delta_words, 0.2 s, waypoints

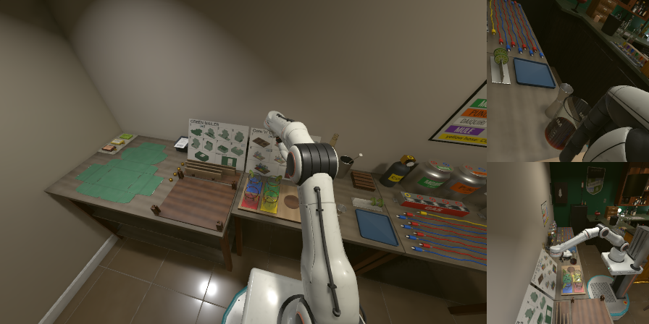R 282 632 593, 15 99 1, 59 -8 -80, 5, tips 21 48 176, 22 85 178, 9 62 104, -14 58 93, -31 56 84. Base. Camera 816, 0 69 72, 100 0 0

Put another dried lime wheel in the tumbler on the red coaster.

R right 60 down 10 near 13 tipnear 2 ccw 5 open 1t500499500i500501499m500500501l500500500 B500501500
